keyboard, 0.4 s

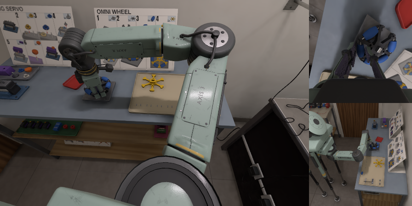R -249 431 408, -11 97 20, -41 -23 88, 27. Base. Camera 489, 0 79 62, 100 0 0

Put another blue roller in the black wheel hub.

> d1 r9 s1 q1
